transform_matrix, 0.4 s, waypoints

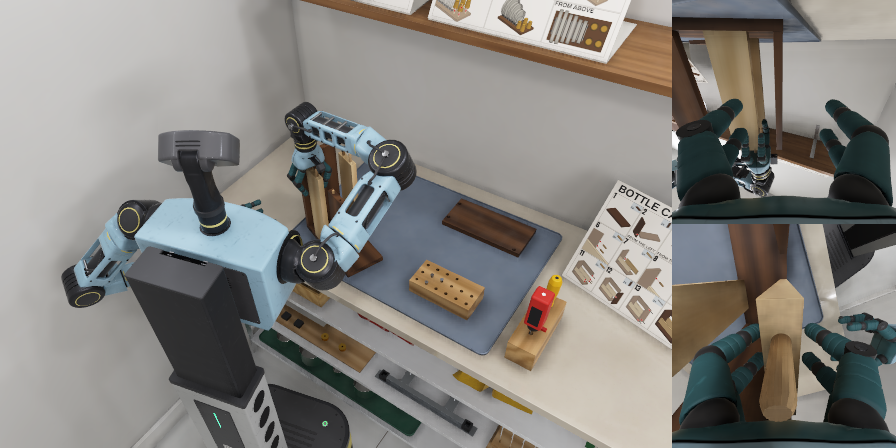R 426 -43 228, 0 0 -100, -79 61 0, 42, tips 18 -29 131, 19 29 131, -19 29 131, -19 -29 131. L 363 90 118, 81 -59 0, 59 81 0, 86, tips 19 51 131, 19 -51 131, -19 -51 131, -19 51 131. Base. Camera -655 -645 1291, 63 32 -71, 37 -92 -8
right matrix: -0.611 -0.791 0.000 0.426 -0.791 0.611 -0.001 -0.043 0.001 -0.001 -1.000 0.228; gripper: 0.042; thumb: 0.018 -0.029 0.131; index: 0.019 0.029 0.131; middle: -0.019 0.029 0.131; ring: -0.019 -0.029 0.131
left matrix: 0.002 0.591 0.807 0.363 -0.002 0.807 -0.591 0.090 -1.000 -0.001 0.003 0.118; gripper: 0.086; thumb: 0.019 0.051 0.131; index: 0.019 -0.051 0.131; middle: -0.019 -0.051 0.131; ring: -0.019 0.051 0.131
base: 0.000 0.000 0.000

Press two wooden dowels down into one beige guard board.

right matrix: -0.603 -0.798 -0.002 0.425 -0.798 0.603 -0.002 -0.044 0.002 0.000 -1.000 0.204
left matrix: 0.001 0.595 0.804 0.364 0.005 0.804 -0.595 0.089 -1.000 0.004 -0.002 0.117; thumb: 0.019 0.052 0.132; index: 0.019 -0.052 0.131; middle: -0.019 -0.052 0.131
base: 0.000 -0.001 0.000
